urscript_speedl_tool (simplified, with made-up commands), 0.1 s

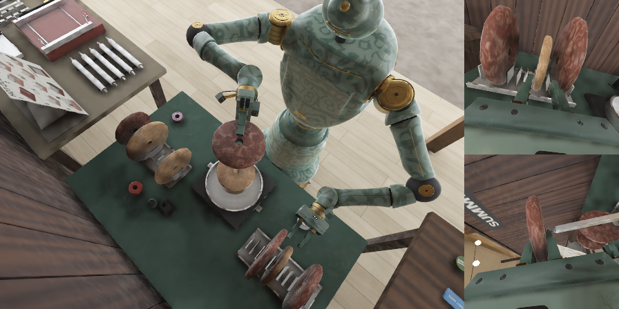R 41 613 356, -16 1 -99, 0 100 1, 18. L 256 927 101, -68 12 -73, -73 -2 68, 36. Base. Camera 1018, 3 90 43, 100 -3 0

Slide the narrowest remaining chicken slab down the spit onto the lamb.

right: speedl(in_tool([0.002, 0.080, 0.001, 0.00, 0.00, 0.00]), a=5)
right: rq_move(255)
left: speedl(in_tool([0.000, 0.000, 0.000, 0.00, 0.00, 0.00]), a=5)
left: rq_move(172)
set_base([0.000, 0.000, 0.00])
